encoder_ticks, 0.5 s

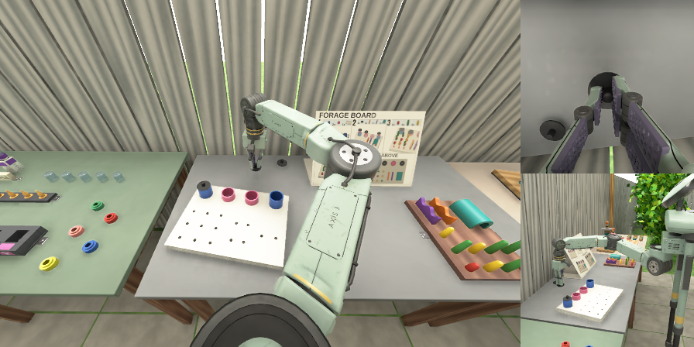R joints 38 101 -91 79 -80 91 -129, 824 19 77, 1 0 -100, 18 98 0, 11. Torso joints 618. Base. Head 0 42. Camera 239 0 554, 74 0 -67, 0 -100 0
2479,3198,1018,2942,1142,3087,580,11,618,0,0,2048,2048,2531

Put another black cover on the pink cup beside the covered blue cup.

2514,3238,1069,3173,1195,3089,783,0,618,0,0,2048,2050,2531
